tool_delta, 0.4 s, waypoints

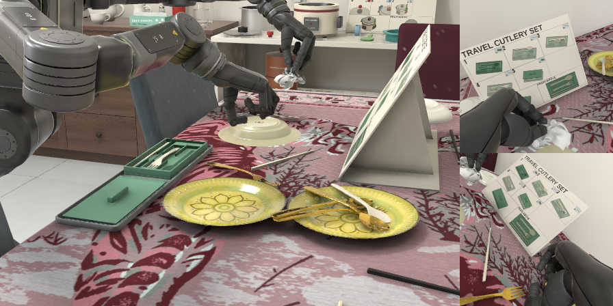R 43 323 1135, 18 98 8, 97 -19 17, 11, tips 18 29 106, 17 68 108, 6 43 74, -10 41 66, -21 39 60. L 149 273 1426, -13 93 -36, -94 0 33, 0, tips 19 -41 125, 26 -52 126, 5 -44 124, -10 -43 56, -22 -42 51. Base. Camera 1197, 0 32 95, 100 1 0

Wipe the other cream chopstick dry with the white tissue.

R536518513506492534501t499497500i500496500m501500500r500499500l500501500 L497504491500502500500t497490496i496509497m500501499r500500500l501501500 B500500500
